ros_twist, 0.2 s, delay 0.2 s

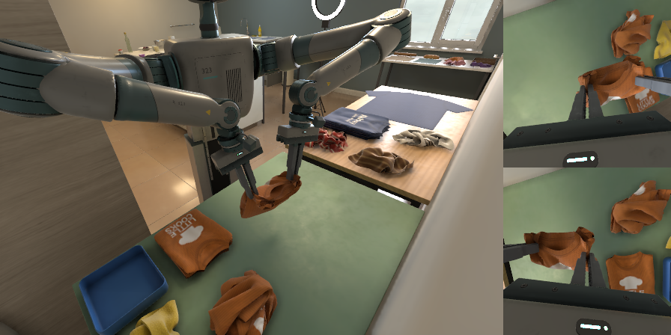R 470 -90 241, 14 20 -97, 0 -98 -21, 7. L 471 61 242, 14 -20 -97, 0 -98 20, 7. Base. Camera 932 -342 699, -72 40 -57, 51 86 -4

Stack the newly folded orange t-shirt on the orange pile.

right_twist: {linear: {x: 0.000, y: 0.000, z: 0.000}, angular: {x: 0.00, y: 0.00, z: 0.00}}
right_gripper: {position: 0.008}
left_twist: {linear: {x: 0.000, y: 0.000, z: 0.000}, angular: {x: 0.00, y: 0.00, z: 0.00}}
left_gripper: {position: 0.004}
cmd_vel: {linear: {x: 0.000, y: 0.000}, angular: {z: 0.00}}
